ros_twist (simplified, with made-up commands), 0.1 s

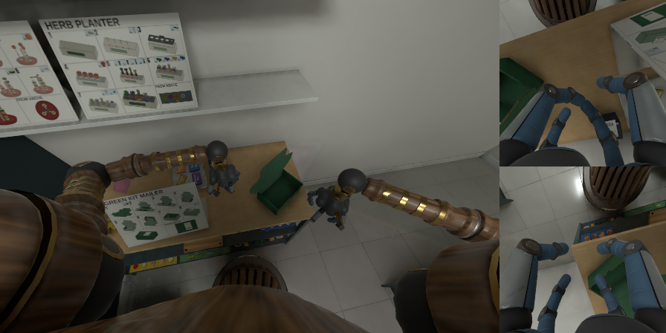R 407 -302 212, 0 0 -100, 71 71 0, 80, tips 0 -50 179, 50 0 179, 0 50 179, -50 0 179. L 498 163 203, 0 0 -100, -70 71 1, 79, tips 0 49 179, 8 0 164, 0 -50 179, -7 0 164. Base. Head 5 55. Camera 106 4 966, 57 5 -82, 9 -100 0

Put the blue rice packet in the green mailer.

right_twist: {linear: {x: 0.006, y: 0.002, z: -0.002}, angular: {x: 0.00, y: 0.00, z: 0.00}}
right_gripper: {position: 0.079}
right_thumb: {thumb_x: 0.000, thumb_y: 0.000, thumb_z: 0.000}
right_index: {index_x: 0.000, index_y: 0.000, index_z: 0.000}
right_middle: {middle_x: 0.000, middle_y: 0.000, middle_z: 0.000}
right_ring: {ring_x: 0.000, ring_y: 0.000, ring_z: 0.000}
left_twist: {linear: {x: 0.215, y: 0.095, z: -0.130}, angular: {x: -0.08, y: 0.05, z: -0.35}}
left_gripper: {position: 0.079}
left_thumb: {thumb_x: 0.000, thumb_y: 0.000, thumb_z: 0.000}
left_index: {index_x: 0.000, index_y: 0.000, index_z: 0.000}
left_middle: {middle_x: 0.000, middle_y: 0.000, middle_z: 0.000}
left_ring: {ring_x: 0.000, ring_y: 0.000, ring_z: 0.000}
cmd_vel: {linear: {x: 0.000, y: 0.000}, angular: {z: 0.00}}
head: {pan: 0.00, tilt: 0.00}
